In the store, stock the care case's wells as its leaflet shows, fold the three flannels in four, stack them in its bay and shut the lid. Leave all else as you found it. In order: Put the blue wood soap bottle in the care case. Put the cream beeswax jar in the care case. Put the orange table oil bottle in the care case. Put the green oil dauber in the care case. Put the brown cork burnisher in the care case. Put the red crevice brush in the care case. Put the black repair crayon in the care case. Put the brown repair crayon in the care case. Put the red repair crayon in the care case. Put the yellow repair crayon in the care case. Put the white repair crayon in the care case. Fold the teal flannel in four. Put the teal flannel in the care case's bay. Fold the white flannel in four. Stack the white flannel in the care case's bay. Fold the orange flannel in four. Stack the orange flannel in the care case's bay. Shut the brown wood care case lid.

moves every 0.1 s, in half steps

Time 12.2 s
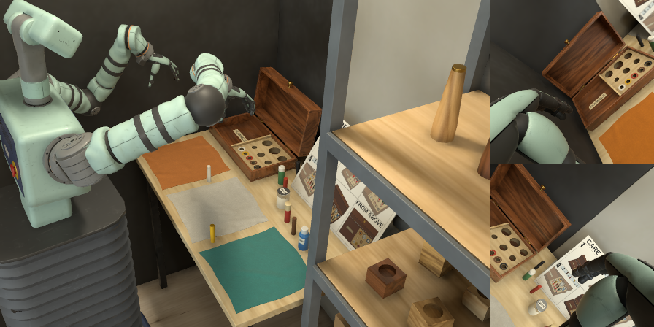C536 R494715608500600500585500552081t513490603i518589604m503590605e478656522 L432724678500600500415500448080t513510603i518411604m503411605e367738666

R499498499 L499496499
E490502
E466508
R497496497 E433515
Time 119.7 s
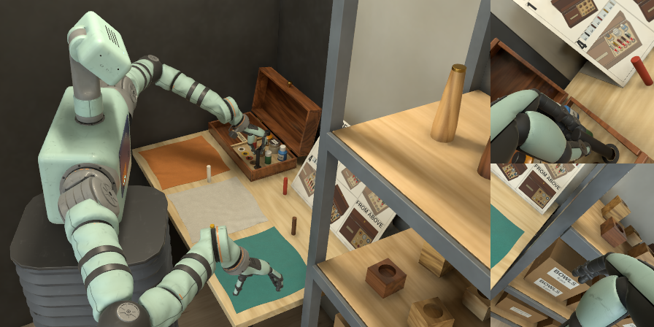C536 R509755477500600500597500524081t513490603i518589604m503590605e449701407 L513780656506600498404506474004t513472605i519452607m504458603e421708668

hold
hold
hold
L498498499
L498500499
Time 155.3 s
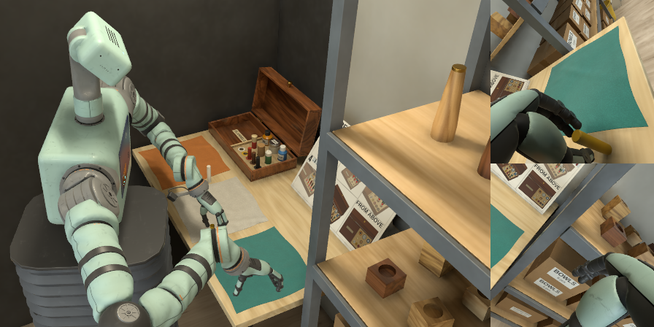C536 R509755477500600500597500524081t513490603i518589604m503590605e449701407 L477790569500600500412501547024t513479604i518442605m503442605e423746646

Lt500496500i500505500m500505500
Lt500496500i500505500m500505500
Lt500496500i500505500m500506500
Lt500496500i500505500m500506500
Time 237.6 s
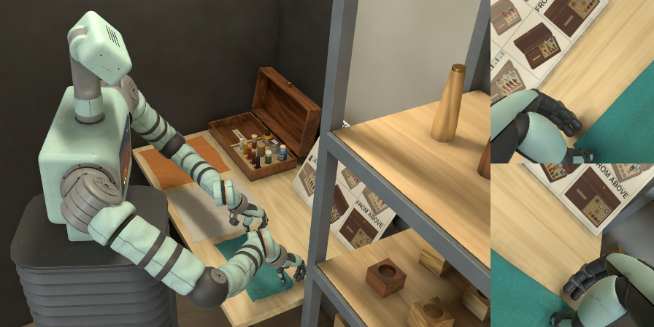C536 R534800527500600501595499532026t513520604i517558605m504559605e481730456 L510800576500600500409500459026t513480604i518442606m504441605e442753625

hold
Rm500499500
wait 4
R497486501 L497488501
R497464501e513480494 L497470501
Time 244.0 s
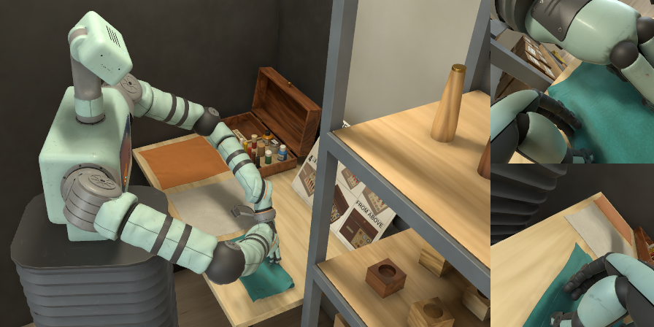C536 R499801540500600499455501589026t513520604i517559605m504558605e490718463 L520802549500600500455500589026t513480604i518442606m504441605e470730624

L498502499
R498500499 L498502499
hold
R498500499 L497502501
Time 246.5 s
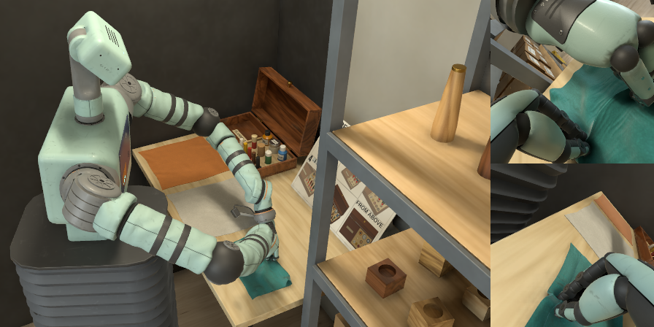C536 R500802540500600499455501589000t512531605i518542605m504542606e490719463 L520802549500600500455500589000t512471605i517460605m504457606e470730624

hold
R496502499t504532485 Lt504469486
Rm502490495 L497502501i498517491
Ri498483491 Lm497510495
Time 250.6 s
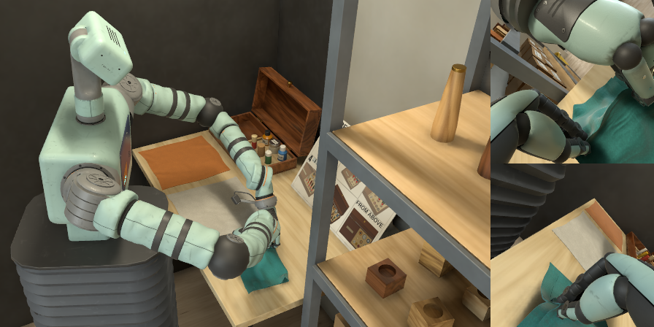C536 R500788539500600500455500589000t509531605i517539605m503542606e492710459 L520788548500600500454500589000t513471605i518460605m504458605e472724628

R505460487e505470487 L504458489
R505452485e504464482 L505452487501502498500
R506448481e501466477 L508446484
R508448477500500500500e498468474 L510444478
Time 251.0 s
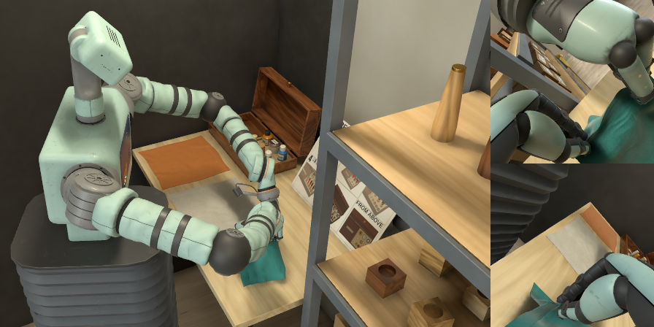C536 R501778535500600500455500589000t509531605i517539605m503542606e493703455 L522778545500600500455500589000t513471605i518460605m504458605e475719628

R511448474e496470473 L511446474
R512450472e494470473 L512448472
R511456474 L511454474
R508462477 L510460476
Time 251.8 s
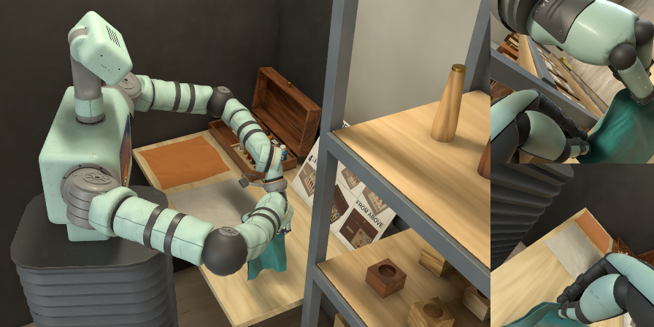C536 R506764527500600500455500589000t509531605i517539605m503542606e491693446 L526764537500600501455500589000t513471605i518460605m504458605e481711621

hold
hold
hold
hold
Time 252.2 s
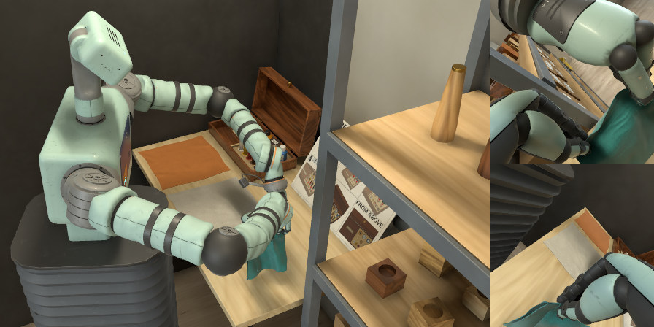C536 R506764527500600500455500589000t509531605i517539605m503542606e491693446 L526764537500600500455500589000t513471605i518460605m504458605e481711621

hold
hold
hold
hold
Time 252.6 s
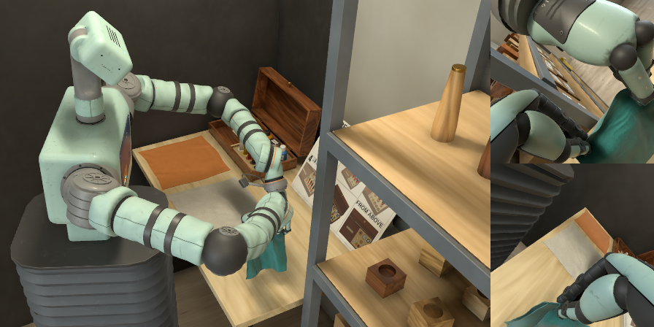C536 R506764527500600500455500589000t509531605i517539605m503542606e491693446 L526764537500600500455500589000t513471605i518460605m504458605e481711621

hold
hold
hold
hold
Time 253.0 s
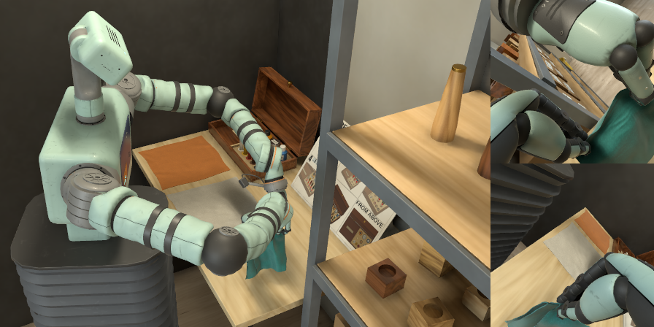C536 R506764527500600500455500589000t509531605i517539605m503542606e491693446 L526764537500600500455500589000t513471605i518460605m504458605e481711621

hold
hold
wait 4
R494506506 L496504507
R492514512 L491514514498500499500
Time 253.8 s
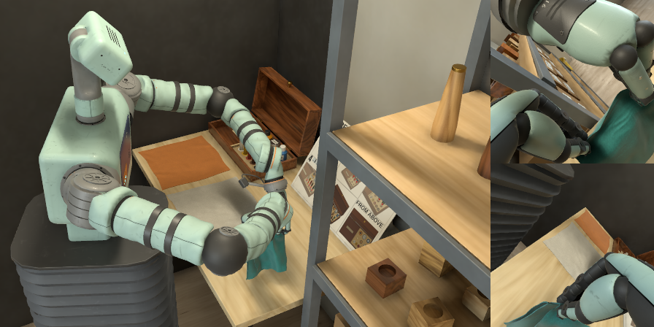C536 R505765528500600500455500589000t509531605i517539605m503542606e491694447 L526765537500600500455500589000t513471605i518460605m504458605e481711622

R490520518 L489522520
R488526523 L486526523
R485528526 L485528525
R484526528 L484530528
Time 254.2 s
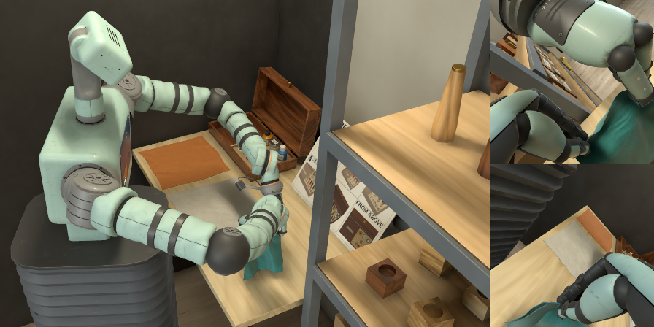C536 R503771533500600500455500589000t509531605i517539605m503542606e492698451 L523771542501600499455501589000t513471605i518460605m504458605e478715626

R483526530 L481526530
R481526531e506516532 L481524530
R481524531e506514532 L483526532
R481522531e505516529 L481524531
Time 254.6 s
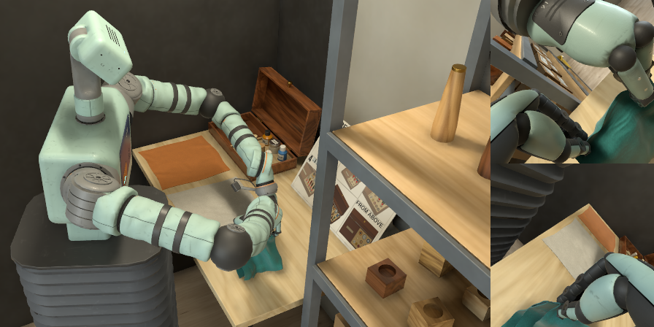C536 R500777540500600500455500589000t509531605i517539605m503542606e494701458 L520777549501600499455501589000t513471605i518460605m504458605e473718631

R481524531e504520531 L481526531
R483524532 L483524530499500502500
R481524530 L483524530
R482526528 L481526530
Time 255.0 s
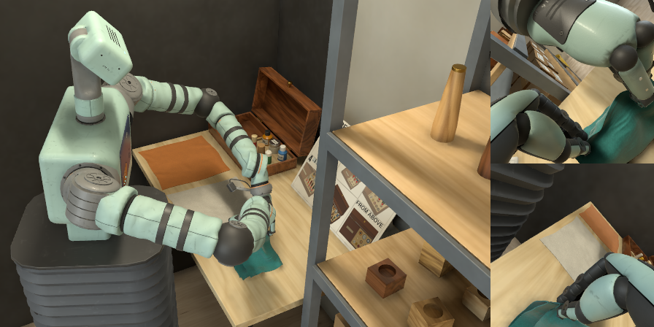C536 R496783547500600500455500589000t509531605i517539605m503542606e494706465 L516783556500600499455501589000t513471605i518460605m504458605e469720636

R482526528 L484528528
R484526528 L484528528
R484526528 L484528528
R484528528 L485528526
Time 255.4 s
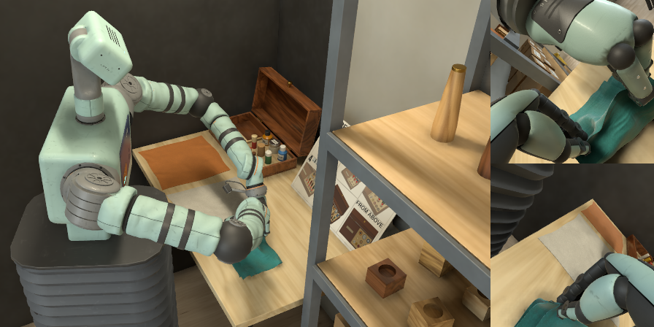C536 R493790553500600500455500589000t509531605i517539605m503542606e494711471 L513790562500600499455501589000t513471605i518460605m504458605e464723640

R483528526 L485528526
R483528526 L485528526
R482526528 L482528528
R482524528e491518533 L482524528
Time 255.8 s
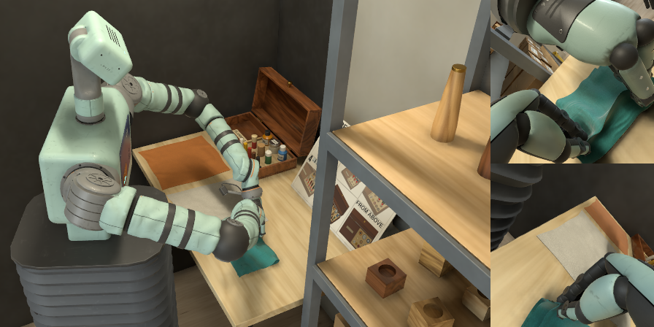C536 R489797560500600500455500589000t509531605i517539605m503542606e492717478 L510797569500600499455501589000t513471605i518460605m504458605e460725643

R484514528e493512532 L484516528
R484504528e495508528 L484506528
R487500521e497504522 L486502523
R490498516e497502516 L490498516
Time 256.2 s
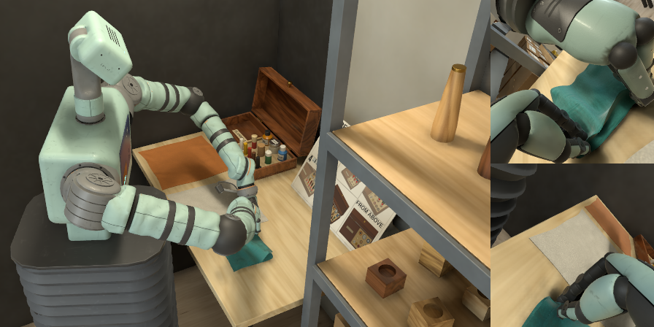C536 R487800566500600500455500589000t509531605i517539605m503542606e491718484 L507800575500600499455501589000t513471605i518460605m504458605e456724647

R493498508e497502508 L494498506
hold
hold
hold
L498496499
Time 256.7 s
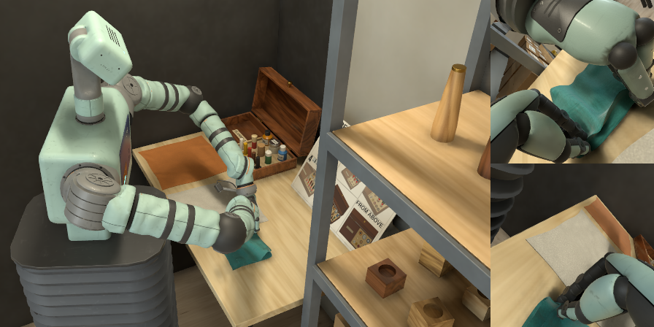C536 R486800567500600500455500589000t509531605i517539605m503542606e491718486 L506800576500600499455501589000t513471605i518460605m504458605e455724648

Rt506528487i498487493m501490495
Rt505513494i500499498m500501497
Rt503495499i500514501m500513500
Rt503488500i500520502m500514500
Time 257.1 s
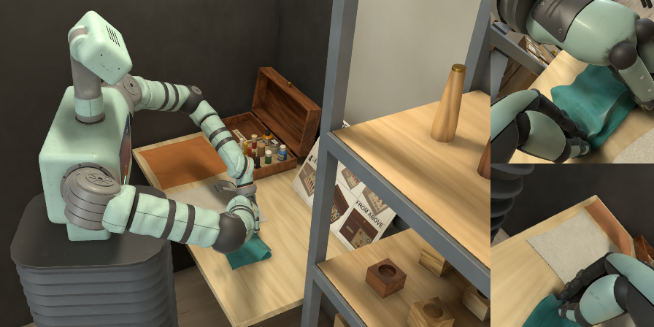C536 R486800567500600500455500589004t511531604i518546605m503549605e491718486 L506800576500600499455501589000t513471605i518460605m504458605e455724648

Rt504486500i499518500m501515500
Rt501490500i499510499m501508499
Ri500502499m500503499
Rt500499500
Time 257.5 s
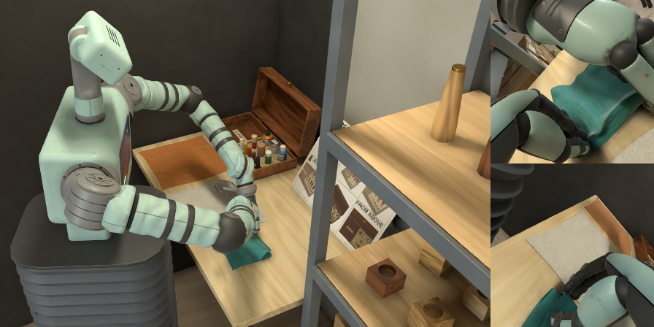C536 R486800567500600500455500589027t513519604i518559605m503559605e491718486 L506800576500600499455501589000t513471605i518460605m504458605e455724648

hold
Rt500501500
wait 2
R499484497
R499464497
R496446492500504500500
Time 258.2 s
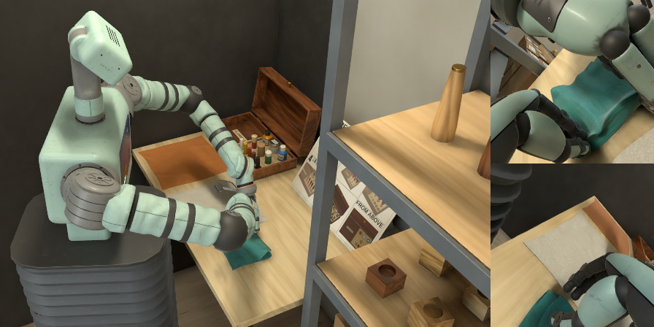C536 R486796567500600500455500589026t513520604i518559605m503559605e492716485 L506800576500600499455501589000t513471605i518460605m504458605e455724648

R498436482500512500500
R500442470500522500500e523422476
R500460462500530500500
R499472460500532500500e511426485
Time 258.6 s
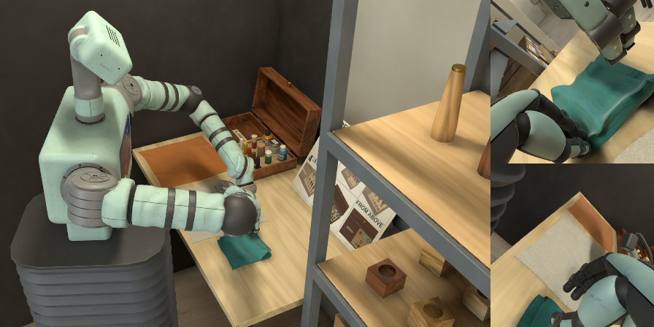C536 R486785561501600500470500595026t513520604i518559605m503559605e497699481 L506800576500600499455501589000t513471605i518460605m504458605e455724648

R495476458499532502500e504464463
R495478458501534503500e498510432
R498480457502534501500
R502482458500534500500
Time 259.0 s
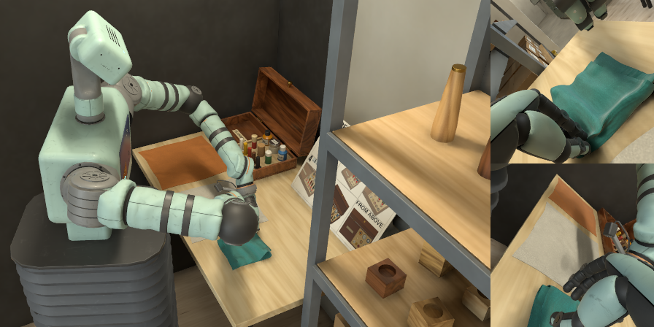C536 R486781552500600501494500600026t513520604i518559605m503559605e496698467 L506800576500600499455501589000t513471605i518460605m504459605e455724648

R503482461500534500500
R502482463500534500500
R502484463500534500500
R504484463500534500500
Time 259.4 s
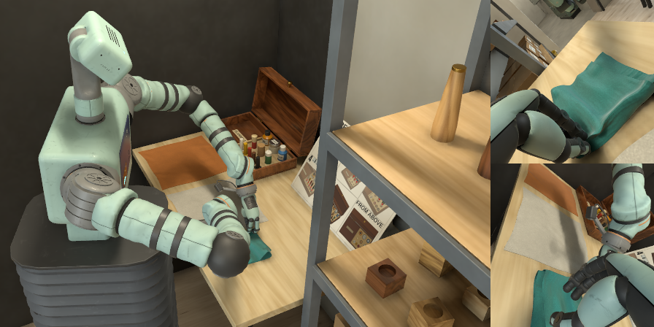C536 R487777544500600500521499598026t513520604i518559605m503559605e492705453 L506800576500600499455501589000t513471605i518460605m504459605e455724648

R506484464500534500500
R505486466500534500500
R505488466500532500500
R507488467500532500500
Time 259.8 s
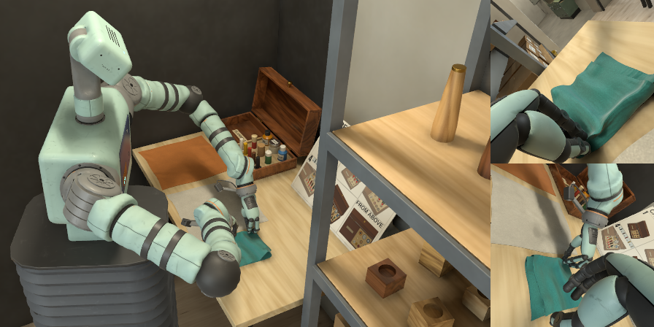C536 R489774536500600501545499589026t513520604i518559605m503559605e487709445 L506800576500600499455501589000t513471605i518460605m504459605e455724648

R507486467500534500500
R505486466500534500500
R505488466500534500500
R506488470500530500500
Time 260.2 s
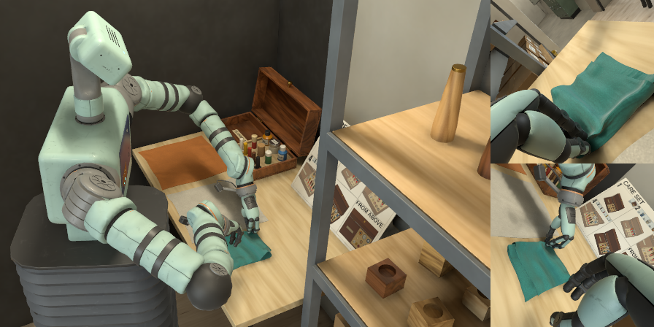C536 R491772529500600501567499575026t513520604i518559605m503559605e483711439 L506800576500600499455501589000t513471605i518460605m504459605e455724648

R505490472498528499500
R504490476498524499500e496496492
R504492482500518500500
R501494490500510500500
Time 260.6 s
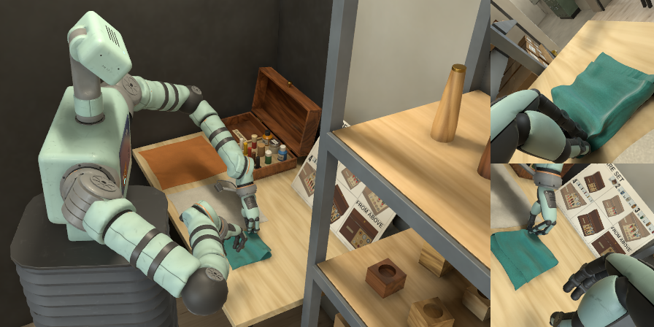C536 R492770524500600501579499561026t513520604i518559605m503559605e482711436 L506800576500600499455501589000t513471605i518460605m504459605e455724648

hold
hold
hold
L499478496501496498500
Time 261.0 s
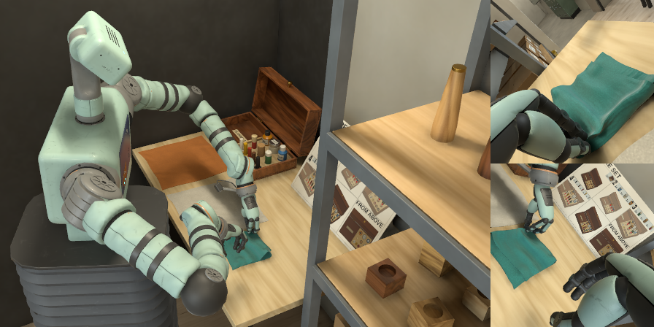C536 R492770523500600501580500560026t513520604i518559605m503559605e482711436 L506799576500600499455501589000t513471605i518460605m504459605e455724648

L502458494501492498500
L503442491500488500500
L504430489500486500500
L505422491500484500500
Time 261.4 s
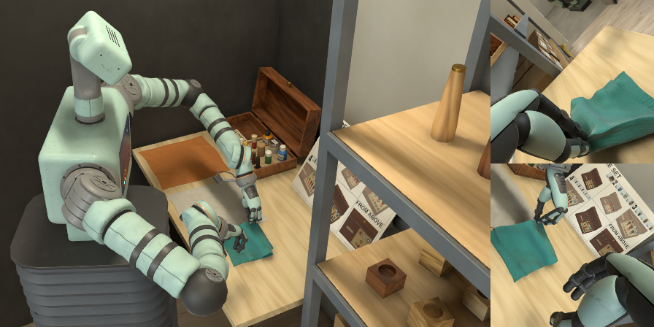C536 R492770523500600501580500560026t513520604i518559605m503559605e482711436 L507786574501600500446501584000t513471605i518460605m504459605e455720650

L508420496500478500500
L510426508501472498500
L509438518499468497500
L507448523497468497500
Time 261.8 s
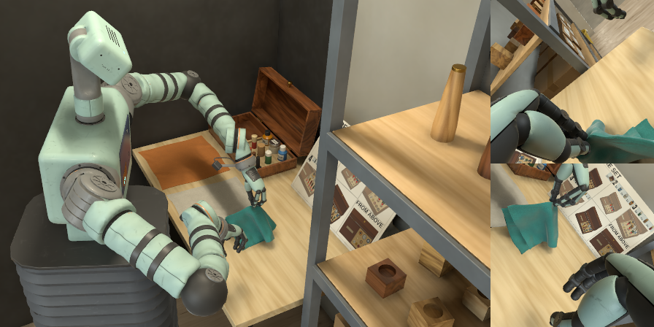C536 R492770523500600501580500560026t513520604i518559605m503559605e482711436 L510771576502600499429502571000t513470605i518460605m504459605e454714654

L507456528499468497500
L509462530499466497500
L509464530497466497500
L508464532497466497500
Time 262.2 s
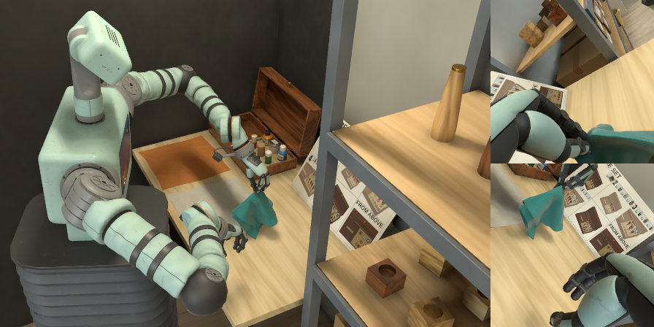C536 R492770523500600501580500560026t513520604i518559605m503559605e482711436 L512763583504600498414505550000t513470605i518460605m504459605e450711657

L508464532499466496500
L506466532499466496500
L506466532499468497500
L504468537499468496500
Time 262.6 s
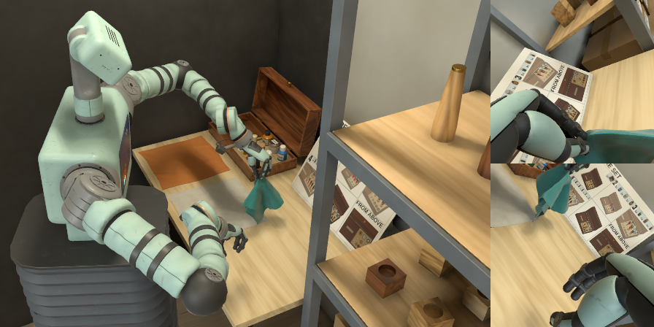C536 R492770523500600501580500560026t513520604i518559605m503559605e482711436 L514756591507600499404508527000t513470605i518460605m504460604e448708660

L499472540499466496500
L493476544499466496500
L488480547500466494500
L484486554502466494500
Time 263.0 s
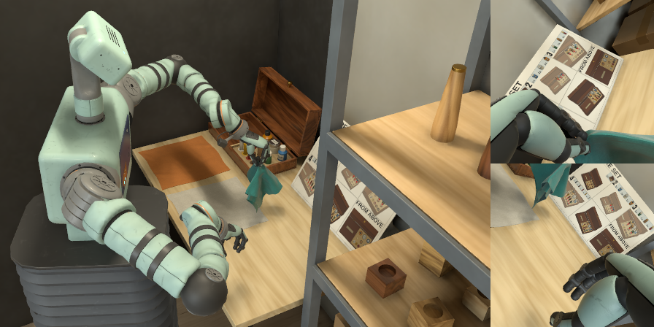C536 R492770523500600501580500560026t513520604i518559605m503559605e482711436 L513752601512599500401512501000t513470605i518460605m504460604e443705663

L478488558504468495500
L476490559504468495500
L477492562502466494500
L477492562502466494500
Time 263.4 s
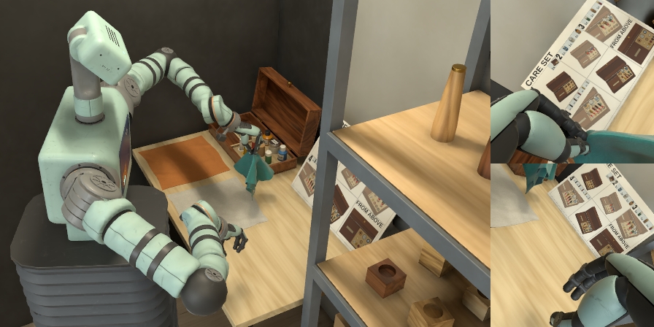C536 R492770523500600501580500560026t513520604i518559605m503559605e482711436 L508750615515599505404516476000t513470605i518460605m504460604e435700667

L476492559502466494500
L476492559504468495500e476472509
L477492560504468495500
L477490560502466494500
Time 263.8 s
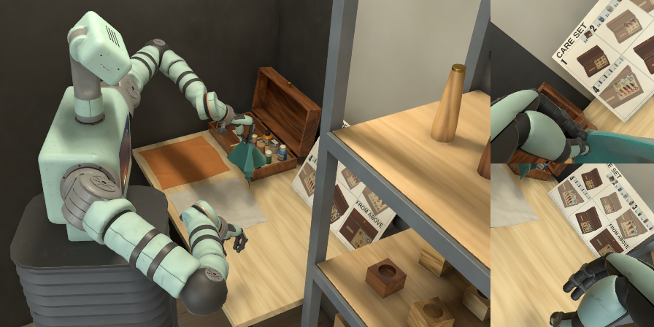C536 R492770523500600501580500560026t513520604i518559605m503559605e482711436 L503749629517598511414521453000t512470605i518460605m504460605e429694669

L475490561502466494500
L473492561504466495500
L472492562504466495500
L469492566504468495500
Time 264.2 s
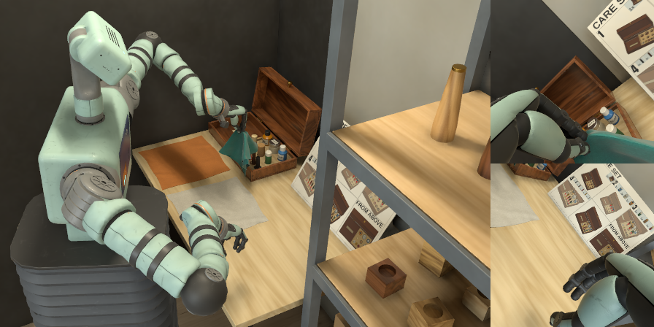C536 R492770523500600501580500560026t513520604i518559605m503559605e482711436 L498748644518597517430525433000t512470605i518460605m504460605e423688670

L464492568506470496500
L460494567506472496500
L458494566505474498500
L457494565505474498500
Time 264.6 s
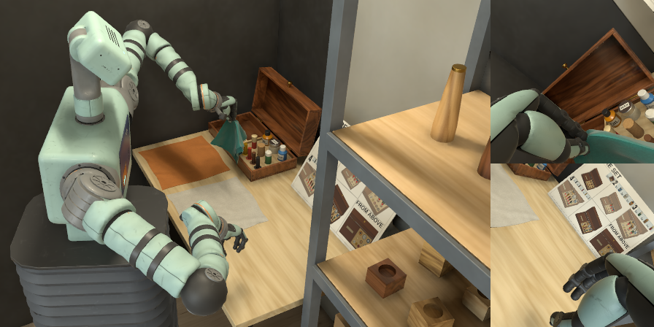C536 R492770523500600501580500560026t513520604i518559605m503559605e482711436 L489747659517596524446529421000t512470605i518460605m504460605e416678669

L457494565505476498500
L457494565504476499500
L457494564504476499500
L461494559505478498500
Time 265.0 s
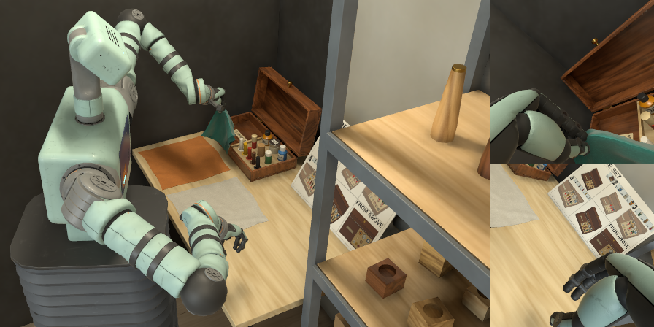C536 R492770523500600501580500560026t513520604i518559605m503559605e482711436 L480747674513595530461532414000t512470605i518460605m504459605e412668667

L466494550503482497500
L474496540503486499500
L480496527502488501500
L489496513
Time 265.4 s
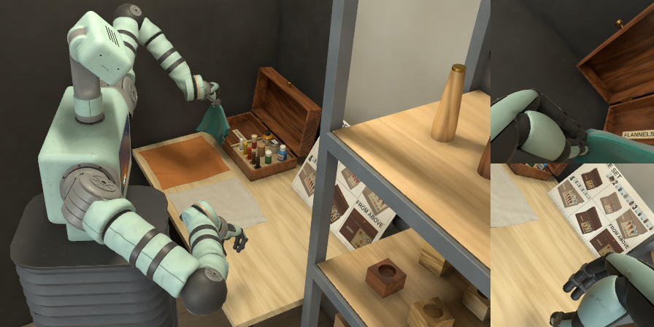C536 R492770523500600501580500560026t513520604i518559605m503559605e482711436 L475746682511594532471534411000t511470605i518460605m504459605e411663665

L495496502
hold
hold
hold
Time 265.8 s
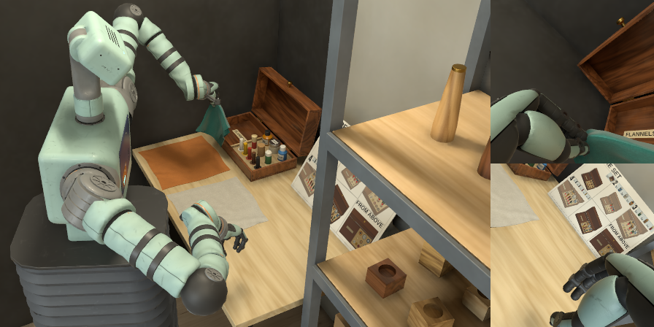C536 R492770523500600501580500560026t513520604i518559605m503559605e482711436 L475746683511594532471534411000t511470605i518460605m504459605e411663665

hold
hold
L499494496
hold
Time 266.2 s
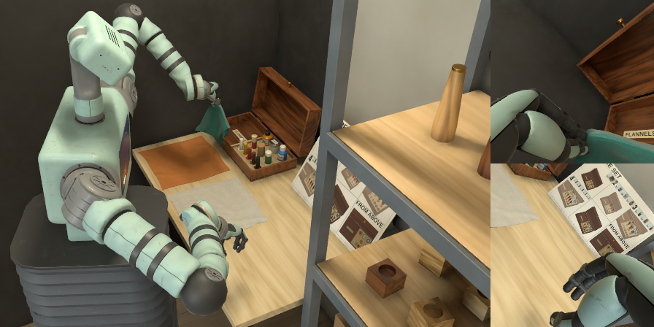C536 R492770523500600501580500560026t513520604i518559605m503559605e482711436 L475746682511594532471534411000t511470605i518460605m504459605e411663665

hold
hold
hold
hold
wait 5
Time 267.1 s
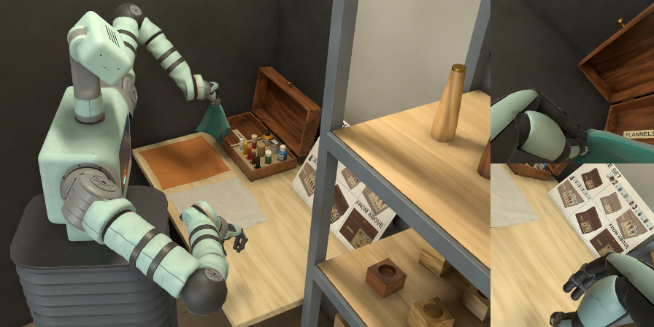C536 R492770523500600501580500560026t513520604i518559605m503559605e482711436 L475746682511594532471534411000t511470605i518460605m504459605e411663665

R499498496 L508498482500504500500
L519498462497510501500
R500498494 L528498448497516501500
R502496494 L536498438495520502500
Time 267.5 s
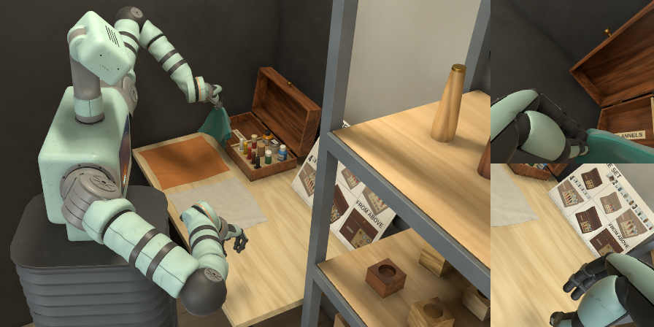C536 R493770523500600501580500560026t513520604i518559605m503559605e481711435 L479746675512595530464532413000t512470605i518460605m504459605e412667667

R502496494 L540498433495522502500
R503498492 L541498429495522502500
R501498492 L542498428492522504500
R501498492 L542498428492522504500
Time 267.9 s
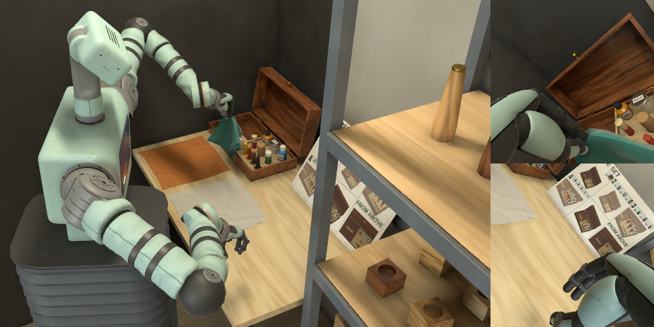C536 R493770522500600501580500560026t513520604i518559605m503559605e481710434 L489747660513596524449527418000t512470605i518460605m504459605e416677669

R502498494 L542498428495522502500e539552503
R502498494 L542500428495522502500e542552502
R503496492500498500500 L540500427495524502500
R503496492 L538498426495524502500
